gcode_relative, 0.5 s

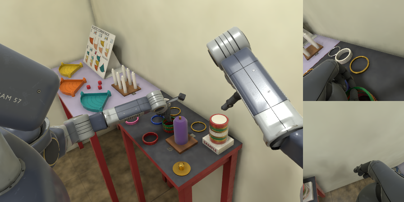R 573 -53 319, 11 36 -93, 63 -75 -21, 96, tips 15 -12 123, 21 106 124, 4 106 125, -13 107 122, -28 104 102. L 653 359 29, 20 -7 -98, -59 -81 -6, 0, tips 17 -37 106, 19 -52 108, 6 -44 66, -10 -42 59, -22 -41 53. Base. Camera 80 -298 718, 49 67 -55, 75 -65 -12

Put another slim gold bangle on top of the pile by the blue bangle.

T2 G91 G1 X0.0 Y0.1 Z-0.7 A0.0 B0.0 C0.0 S7.1
T2 M100 (thumb) -0.1 5.4 0.2
T2 M100 (index) -1.0 -10.1 -0.2
T2 M100 (middle) 0.0 0.5 4.6
T2 M100 (ring) 0.0 1.6 2.7
T2 M100 (little) -0.2 0.0 2.5
